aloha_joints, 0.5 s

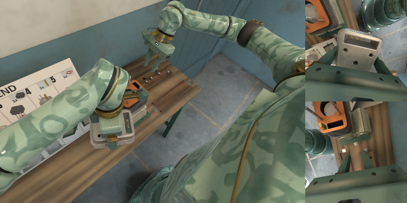R joints 73 48 -70 98 -119 94 -72, 493 -189 955, 0 36 -93, 100 0 0, 34. L joints 81 33 -78 126 -142 125 -75, 357 105 990, -1 1 -100, -85 53 1, 100. Torso joints 341. Base. Camera 177 209 1457, 30 -47 -83, -69 -71 15
[1.421, 0.577, -1.369, 2.193, -2.480, 2.177, -1.309, 0.91, 1.271, 0.837, -1.220, 1.717, -2.083, 1.647, -1.257, 0.31, 0.341, 0.000, 0.000, 0.000]

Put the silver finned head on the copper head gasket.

[1.511, 0.210, -1.344, 2.035, -2.474, 2.291, -0.698, 0.82, 1.284, 0.666, -1.451, 1.430, -2.339, 1.649, -1.299, 0.31, 0.343, 0.000, 0.000, 0.000]
